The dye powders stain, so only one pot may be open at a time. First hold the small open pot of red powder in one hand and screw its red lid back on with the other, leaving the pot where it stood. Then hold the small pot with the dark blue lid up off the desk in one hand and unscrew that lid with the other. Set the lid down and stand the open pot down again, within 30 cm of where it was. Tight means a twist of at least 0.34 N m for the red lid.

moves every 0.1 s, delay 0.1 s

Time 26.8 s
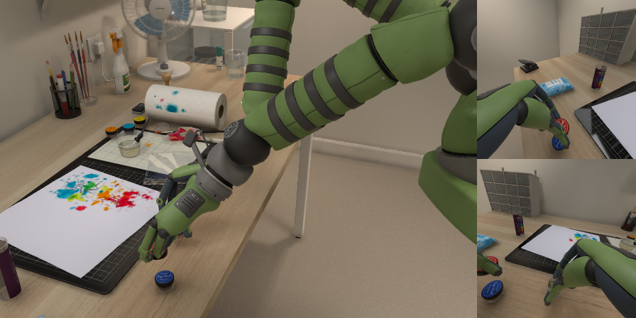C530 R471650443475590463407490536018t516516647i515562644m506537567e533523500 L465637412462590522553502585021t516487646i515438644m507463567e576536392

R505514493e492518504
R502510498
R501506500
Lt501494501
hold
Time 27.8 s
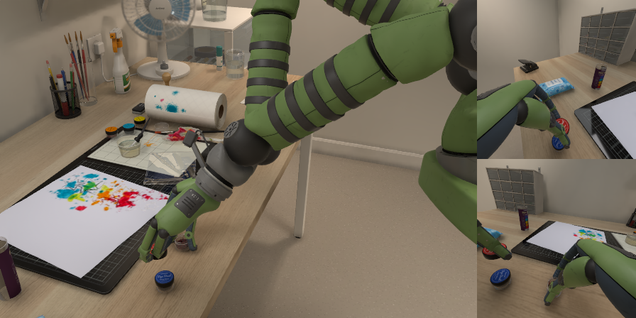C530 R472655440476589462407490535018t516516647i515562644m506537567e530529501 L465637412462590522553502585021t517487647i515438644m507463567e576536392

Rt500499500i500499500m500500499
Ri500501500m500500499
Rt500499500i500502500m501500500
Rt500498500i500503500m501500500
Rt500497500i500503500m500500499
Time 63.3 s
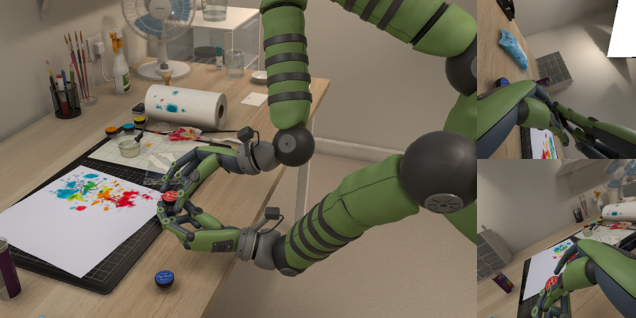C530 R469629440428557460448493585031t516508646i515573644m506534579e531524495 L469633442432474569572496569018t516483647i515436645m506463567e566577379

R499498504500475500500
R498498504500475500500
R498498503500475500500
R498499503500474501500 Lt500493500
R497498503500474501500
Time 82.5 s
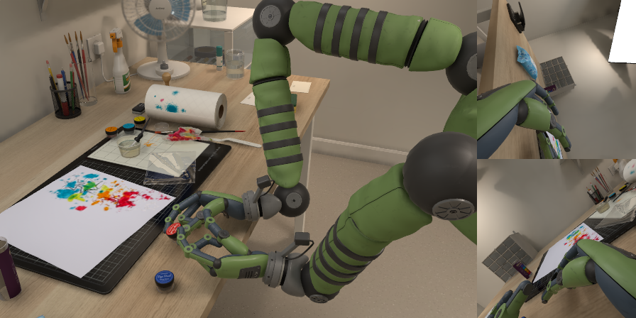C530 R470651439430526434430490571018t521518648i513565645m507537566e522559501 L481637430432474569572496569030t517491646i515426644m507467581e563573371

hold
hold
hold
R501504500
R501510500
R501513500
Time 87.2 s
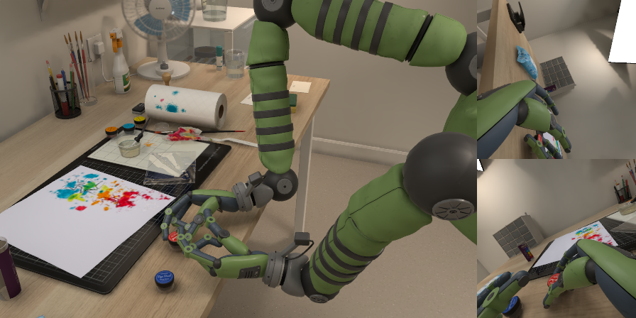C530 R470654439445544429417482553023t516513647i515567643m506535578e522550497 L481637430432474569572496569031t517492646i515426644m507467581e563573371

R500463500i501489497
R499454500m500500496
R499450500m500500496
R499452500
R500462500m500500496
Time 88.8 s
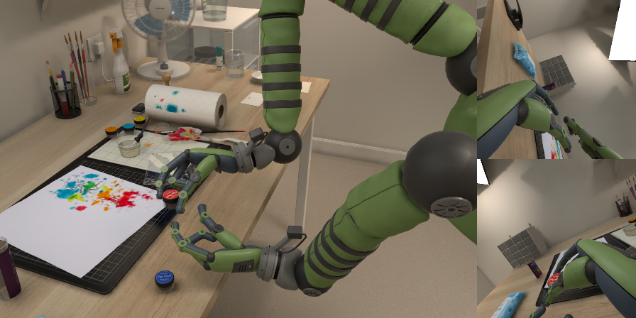C530 R469630439442543431419480556022t516515647i515567644m507537567e530527497 L477637434432475569572495569031t517492646i515426644m507467581e564574373

L483490518e504500515
L487491514e503501510
L492493510e502502506
L495495506t498498500i500503500
R502498499 L498496503t498496500i500505500
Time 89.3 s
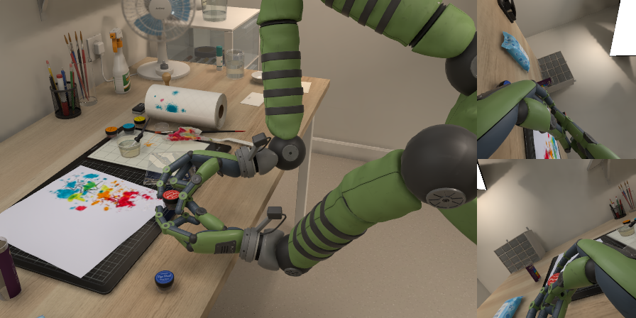C530 R469630439438540433422479559022t516515647i515567644m507537567e529529497 L470633441432477569572495569031t517492646i515426644m507467581e565574378

L499498501499500500500
Lt499495500i500505500
Lt499495500i500505500
Lt499495500i500505500
Lt498500500i500505500
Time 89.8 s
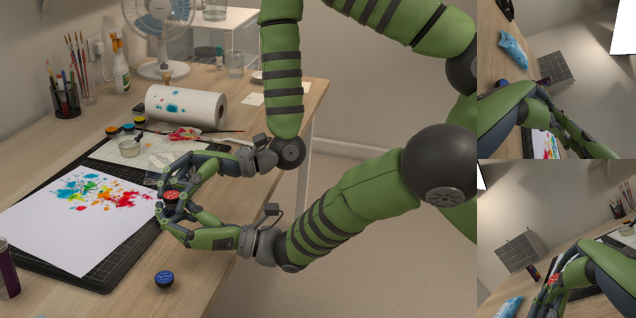C530 R469630439438540433422479559022t516515647i515567644m507537567e529529497 L469633442432478569572495569023t517488646i515432644m507466581e565574378

Lt498497500i500503499m500501499
Lt499493501i501506498m500500497
Lt499487501i501509497m500500496
Lm500500496
Li501510497m500500496
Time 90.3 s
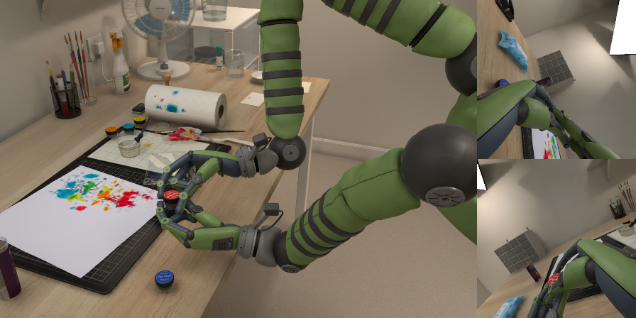C530 R469630439438540433422479559022t516515647i515567644m507537567e529529497 L469633442432478569572495569020t516485647i515435644m506466580e565574378

Lt499493500i500509497m501500496
Rt500515500i501481494m500498500 Lt500489500i501513496m501500496
R501499499t501529499i502470488 Lt500486500i501515495m501500496
R501499498t501533499i503467486m500499500 Lm500500496
Rt501534498i505465485m500500499 Li501516495m500500496
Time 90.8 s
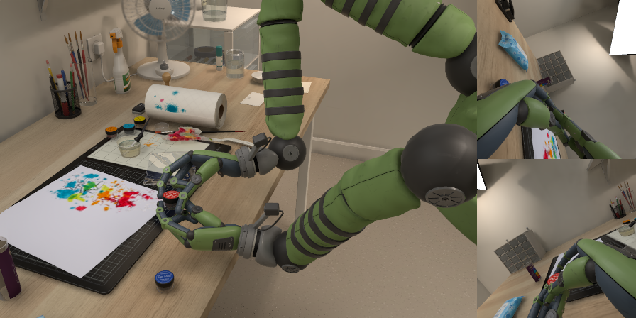C530 R469630439438540433422479559020t516517648i514567644m506536568e529529497 L469633442431478569572495569018t517483647i515435644m507465577e565574378

R502499498t500531498i506464485 Li502516495m500500496
R501498498t500529497i502465485
R500498498i493465484 L503500499t501484500i502520493m501500496
R500498499t503528497i495465484 Lt501480500i501523491
R501498499500503501500 Lt501478500i502527490m500500496
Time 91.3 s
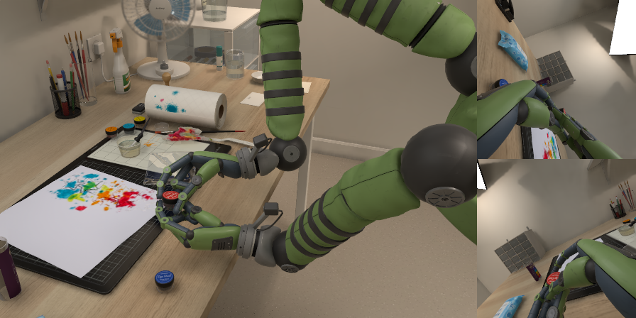C530 R470630438438541433422479559016t515521648i521567645m506537567e528529496 L469633442431478569572496570016t516481647i516434644m506464574e565574378

R500498499500508501500t505530497m501499499 Lt502474499i503530488
R502499498500513500500 Lt501472498i504532486m500500496
R502500498500516500500 Lt500467495i504535484m501500496
R502500498501517500500t502527497i502465484 Lt500468495m501499496
R502500498501517500500 Lt500469495i504537484
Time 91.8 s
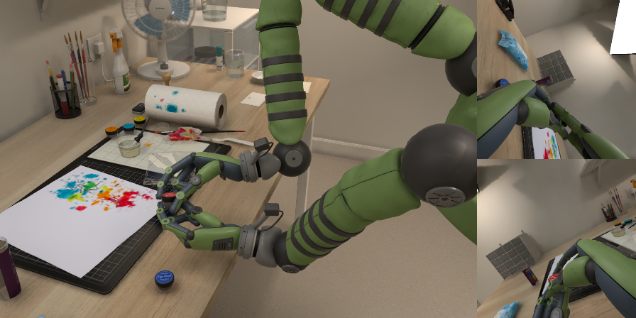C530 R469629437431540440429479568014t519523648i516568645m507537567e526531494 L469633442432478570572495569009t518473648i515435644m506464570e565574378

R501501498501518499500
R502502498500518499500 Lt501470495i495540481
R503501498500516499500 Lt501468495i500542481
Rt498526498i506465485
hold
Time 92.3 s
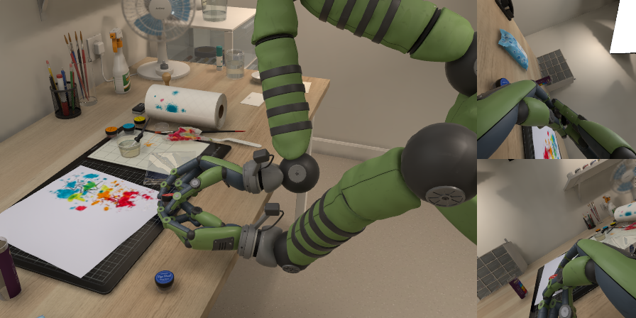C530 R468630437420540456445479581014t521523648i512567645m507537567e522536488 L469633443432478570573495568007t517471648i514435645m507462569e565574378

Rt495525498 Lt501469494
hold
hold
hold
Rt495526497i502465484 Li502539481
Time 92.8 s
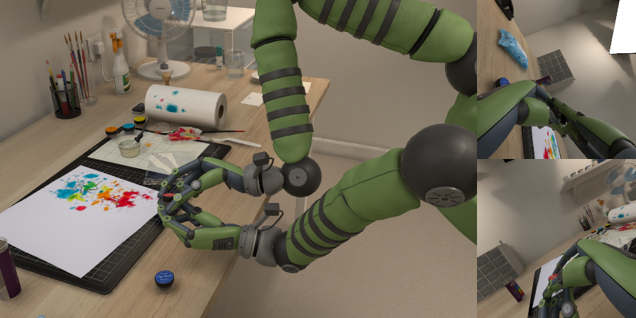C530 R469630437418541461450479584013t521523648i516567645m507536567e522536486 L469633443432478570573495569005t516469648i517436645m507462569e565574378

hold
hold
hold
Rt494521498i506469487 Lt501470494i504537482
Rt493515499i505473490 Lt500486498i503524490m500503502
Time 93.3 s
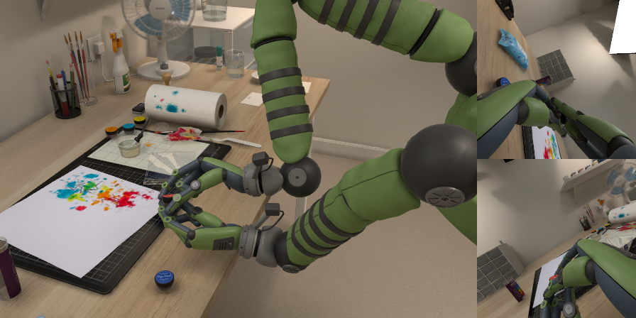C530 R468630437418541461450479584013t520523648i512567645m507536567e522536486 L470633443432478570573495569005t516469648i515437645m507462569e565574379

Rt492511499i505477492 Lt499509500i500503497m500501504
Rt493508499i504480493 Lt499520498i498491498m500503507
Rt494507499i503482494 Lt499520498i499489499
R501500502t496507499i502484494 Lt500517497i500489499m500501505
R501499500t497507500i501485495 Lt499510498i500495500
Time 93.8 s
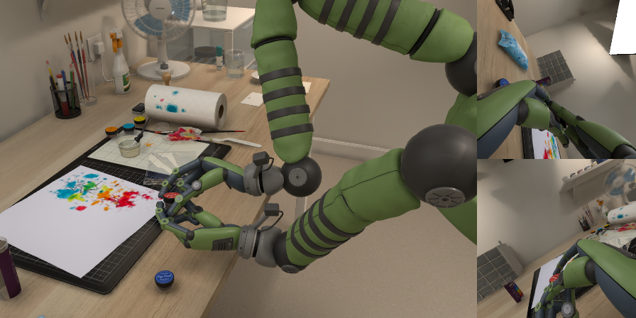C530 R469630438417541461450479584018t515519647i516567645m507536566e522536487 L469633442432478570572495569026t515488646i515430643m506465574e565574378

Rt498508500 Li501500500m500500503
Rt498508500i500486495 Lt499500500i500502501m500500503
Lt499497500
Ri501487496 Lm500500502
Rt499508500
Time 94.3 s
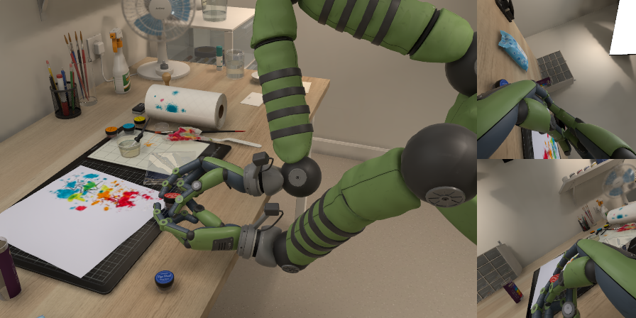C530 R469630438417541462450479584020t514516647i515566645m507536566e522536487 L469633442432478569572495569034t515495646i515427644m506465578e565574378

Lt500499500
hold
hold
hold
hold
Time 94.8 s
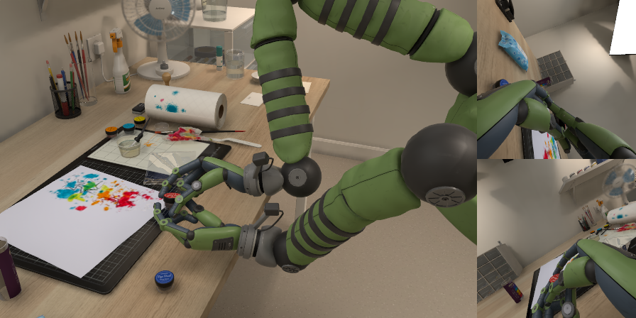C530 R469630438417541462450479584021t515516647i516566645m507536566e522536487 L469633442432478569572495569032t516493646i515427644m506465578e565574378

L502499499498500501500
L502499498496500501500
L503498496492500501500
L503498495489500501500
L503498495489500501500
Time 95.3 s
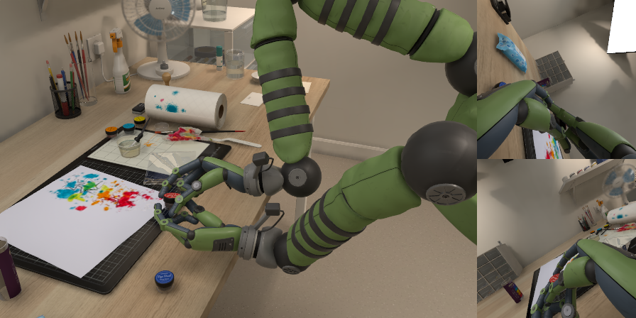C530 R469630438417541462450479584021t515516647i516566645m507536566e522536487 L469633442432481571572500570032t516493646i515427644m506465578e565573378

Rt500508501 L503499497491500501500t499497500i500504499m500502503
L502499498t499495501i500506500
hold
Lt499495500i500505500
L501498500i500506500
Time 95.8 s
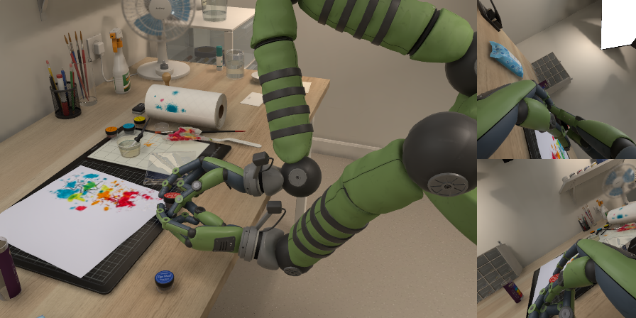C530 R469630438417541462450479584020t516516647i516566645m507536566e522536487 L470633441432488572572507569025t516489647i515432644m506466580e565570378

Li500502500
Lt499495500
Lt499497500i501504498m501501500
Lt499493501i501510497m501501497
Lt499489501i501514496m501500496
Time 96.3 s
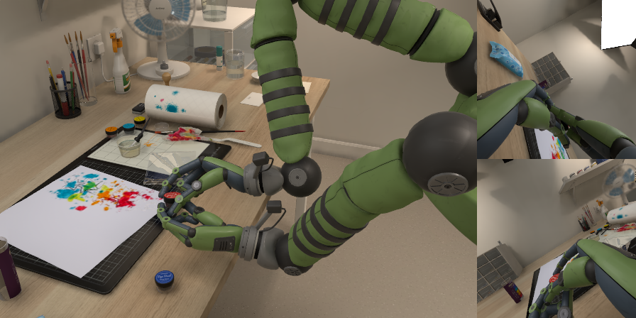C530 R469630438417541462450479584020t516517647i516566645m507536566e522536487 L470633441432488572572507569021t516486646i515434644m506466580e565570378

Lt499488501m500500496
Lt499493501i501509498m500500496
Lt499497500i501506499m500500496
Lt499497500m500500496
Lm501500496
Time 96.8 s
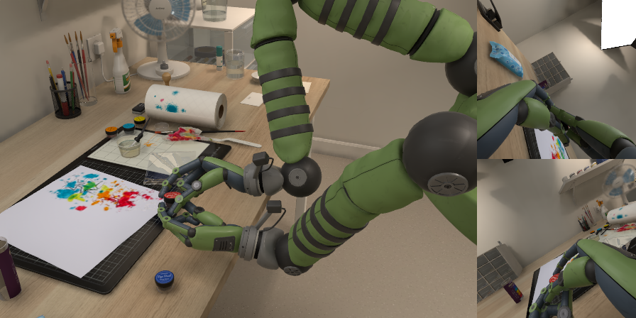C530 R469630438417541462451479584020t516517647i516566645m507536566e522536487 L470633441432488572572507569019t516484647i515435644m506465577e565570378

Lm501500496
hold
Lm500500496
Rt499506500i500491497 Lt499494500i501509497
Rt500502500i500497499 Lt499489501i501514496m500500496
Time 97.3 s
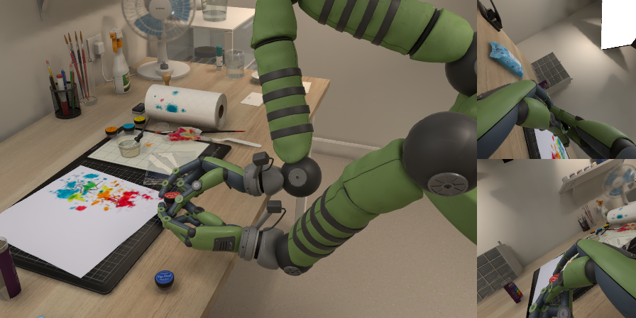C530 R469630438417541462451479584020t516517647i516566645m507536566e522536487 L470633441432488572572507569019t516484647i515435644m507465574e565570378

Rt500499500i500501500 Lt499485500i501517494m500500496
Rt500499500 Li501517494
Rt499498500i500501500 Li502518494m500499496
Rt499497500i500501500
Rt499495500i501505500m500499502 Lm501500497
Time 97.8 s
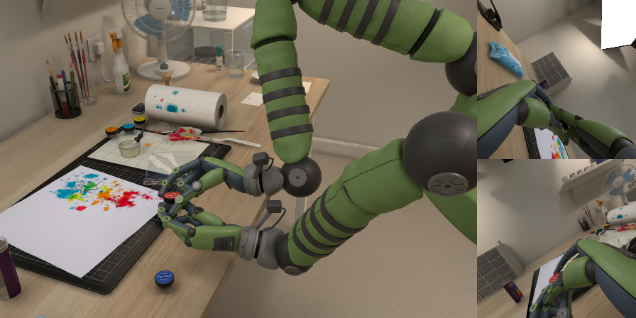C530 R469630438417541462450479584023t517515647i515569645m507536567e522536487 L470633441432488572572507569017t516482647i515436644m506464570e565570378

Rt498493499i500504499m500497505
Rt498495499i500502499m500498509
Rm500498509
R501499500499499500500t498495499i499503500m500500504
R501499502497493500500i500504500m500500503
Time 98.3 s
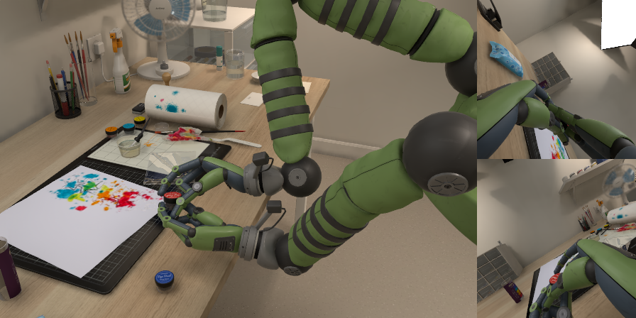C530 R469630438417541462450479584030t516508646i515573644m507534574e522536487 L470633441432488572572507569017t516482647i515435644m507463569e565570378

R501499504494486499500t499496499m500500503
R501499506493480499500
R501499507492478498500t499500500m500500503
R500500506493477497500t499501500m500500503
R500499506494478496500m500500503
